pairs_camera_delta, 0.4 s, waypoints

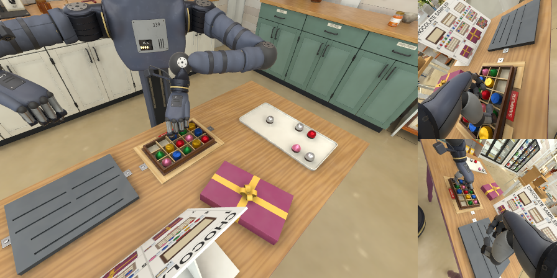R -387 -41 482, -4 69 72, 98 16 -10, 0, tips 17 35 107, 18 58 108, 7 43 74, -10 40 66, -21 39 60. L -119 -28 687, -4 69 72, 6 -72 70, 22, tips 17 -22 106, 17 -73 107, 6 -43 74, -10 -40 66, -22 -39 59. Base. Camera 515, 4 -69 -72

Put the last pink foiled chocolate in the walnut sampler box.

R: position x=+1 y=+0 z=+0 grip=+1 thumb thumb_x=+0 thumb_y=+0 thumb_z=+0 index index_x=+0 index_y=+0 index_z=+0 middle middle_x=+0 middle_y=+1 middle_z=+0 ring ring_x=+0 ring_y=+0 ring_z=-1 little little_x=+0 little_y=+1 little_z=-1 | L: position x=+79 y=-9 z=-17 grip=+1 thumb thumb_x=+0 thumb_y=+0 thumb_z=+0 index index_x=+0 index_y=+0 index_z=+0 middle middle_x=+0 middle_y=+0 middle_z=+0 ring ring_x=+0 ring_y=+0 ring_z=-1 little little_x=+1 little_y=+0 little_z=+0 | base forward=+0 left=+0 turn_left=+0.0
